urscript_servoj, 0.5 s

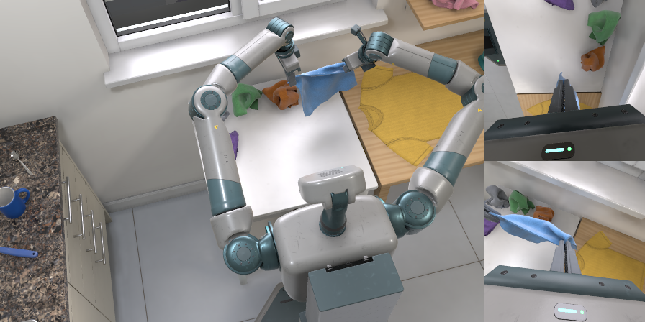R joints 103 53 -84 108 -97 80 42, 683 -270 1081, 48 14 -86, 26 -97 -1, 4. L joints 113 4 -103 65 119 -82 -25, 687 -69 1073, 2 -15 -99, 99 14 0, 3. Torso joints 641. Base. Camera -485 254 2536, 52 -5 -85, -22 -97 -8
servoj([1.8058, 0.9177, -1.4729, 1.8819, -1.6932, 1.3932, 0.7287]) # right
rq_move(247) # right
servoj([1.9732, 0.0759, -1.8036, 1.1266, 2.0738, -1.4297, -0.4282]) # left
rq_move(249) # left
set_torso([0.641])
set_base([0.000, 0.000, 0.0000])

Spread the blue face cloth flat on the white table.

servoj([1.8038, 0.9177, -1.4751, 1.8743, -1.6968, 1.3952, 0.7183]) # right
servoj([1.9653, 0.0436, -1.7877, 1.0410, 2.0843, -1.4916, -0.5259]) # left
rq_move(248) # left
set_base([0.000, 0.000, 0.0001])
